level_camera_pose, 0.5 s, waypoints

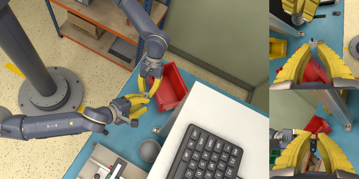R 103 811 312, 79 42 45, -10 81 -58, 17. L 122 872 381, -9 82 -57, -92 15 35, 16. Camera 1012, 7 91 41, 100 -8 0
R526703328579542545490581442017 L531718345491582443408515535016

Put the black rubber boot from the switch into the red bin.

R542705342574557536507547412000 L534700372486573433412521542000
